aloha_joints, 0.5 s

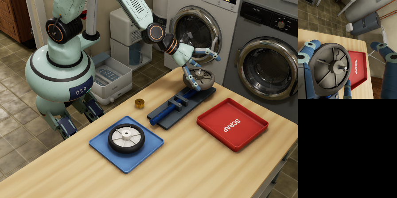R joints -10 12 115 120 22 -77, 566 191 122, 68 47 -56, 72 -56 41, 137, tips 0 -76 146, 58 33 146, -75 43 144. Torso joints 158. Camera 1061 -766 861, -48 59 -65, 77 64 3
[-0.181, 0.203, 2.015, 2.089, 0.375, -1.349, 0.96, 0.000, -0.076, 0.146, 0.058, 0.033, 0.146, -0.075, 0.043, 0.144, 0.158]

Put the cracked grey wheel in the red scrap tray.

[-0.181, 0.203, 2.015, 2.090, 0.375, -1.349, 0.72, 0.000, -0.062, 0.150, 0.037, 0.021, 0.148, -0.054, 0.031, 0.152, 0.158]
